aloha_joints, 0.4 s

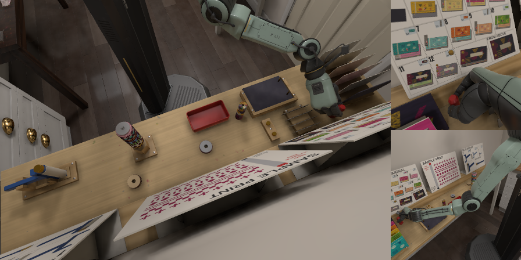R joints 8 24 57 -52 -41 129, 790 -206 57, 77 -2 -64, -2 -100 0, 9, tips 20 36 149, 21 75 150, 8 53 79, -13 50 71. Torso joints 702. Base. Camera 359 -653 740, -12 34 -93, 97 22 -4
[0.148, 0.417, 0.997, -0.914, -0.718, 2.253, 0.08, 0.020, 0.036, 0.149, 0.021, 0.075, 0.150, 0.008, 0.053, 0.079, -0.013, 0.050, 0.071, 0.702, 0.000, 0.000, 0.000]

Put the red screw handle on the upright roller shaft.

[0.189, 0.269, 1.345, -0.750, -0.831, 2.024, 0.00, 0.022, 0.054, 0.143, 0.023, 0.057, 0.144, 0.008, 0.054, 0.076, -0.013, 0.050, 0.069, 0.702, 0.000, 0.000, 0.000]
